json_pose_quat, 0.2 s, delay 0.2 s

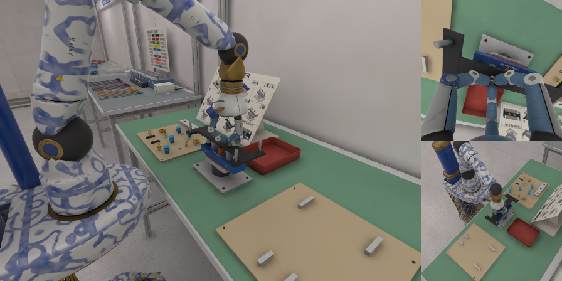R 448 -106 986, -1 0 -100, 18 98 0, 10, tips 0 -13 132, 12 6 132, -11 7 133. Base. Camera 92 -544 1269, 49 75 -44, 83 -56 -1
{"arm": {"position": [0.448, -0.106, 0.986], "rotation": [0.003, -0.088, -0.996, 0.000], "gripper": 0.010, "thumb": [0.000, -0.013, 0.132], "index": [0.012, 0.006, 0.132], "middle": [-0.011, 0.007, 0.133]}, "base": [0.000, 0.000, 0.000]}

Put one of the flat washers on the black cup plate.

{"arm": {"position": [0.447, -0.107, 0.976], "gripper": 0.000, "thumb": [0.000, -0.011, 0.131], "index": [0.007, 0.004, 0.129], "middle": [-0.006, 0.004, 0.130]}}
